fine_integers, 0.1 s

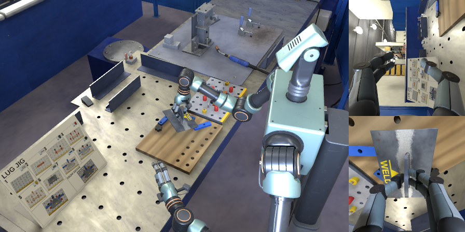R 555 -292 113, 13 4 -99, 69 71 12, 0, tips 0 -9 145, 12 8 146, -12 7 147. L 501 199 255, 65 -76 2, 5 2 -100, 55, tips 0 37 145, 12 -35 146, -12 -35 146. Base. Camera 168 953 1283, 24 -70 -67, -96 -29 -3
55538,-29227,11267,11499,28115,1306,0,0,-929,14545,1151,815,14602,-1152,745,14650,50112,19945,25530,-6180,17921,-17882,5507,0,3669,14538,1151,-3547,14629,-1152,-3548,14630,0,0,0

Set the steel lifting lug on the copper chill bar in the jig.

53558,-33416,11658,13545,27419,1352,0,0,1478,13186,1151,-1063,13643,-1151,-1331,13553,50047,19952,25555,-6182,17917,-17870,5555,0,3666,14542,1152,-3583,14634,-1151,-3583,14634,-14,-1,-4
